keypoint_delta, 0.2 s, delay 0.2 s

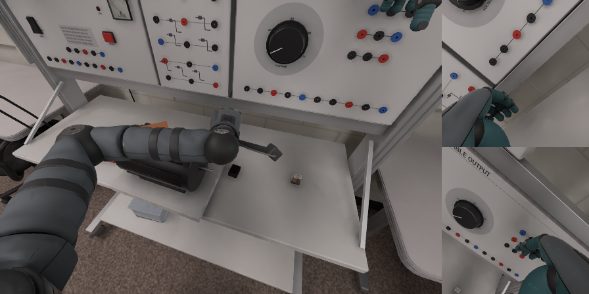R 250 50 310, 0 100 0, 32 0 95, 96, tips 15 -12 123, 21 106 124, 4 106 125, -13 107 122, -28 104 102. L 25 365 409, -6 89 46, -19 44 -88, 64, tips 15 -7 124, 21 -86 125, 4 -87 125, -12 -86 122, -28 -88 109. Camera 1324, 0 72 70, 100 0 0

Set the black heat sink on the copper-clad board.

R500500500500500500500500500 L523514502474496446495542446t500500500i500500500m500500500r500500500l500499500
